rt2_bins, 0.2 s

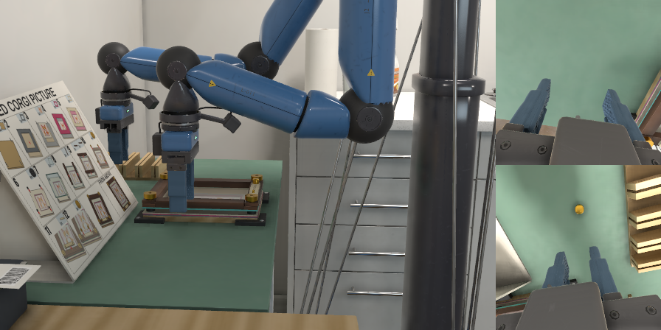R 578 -134 78, 0 0 -100, -7 -100 0, 30. L 369 239 92, 0 0 -100, 0 -100 0, 70. Base. Camera 176 1348 418, 7 -97 -23, -100 -7 0

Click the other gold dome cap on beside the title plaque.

0 153 120 120 128 128 137 175 128 128 128 128 128 128 65 128 128 128
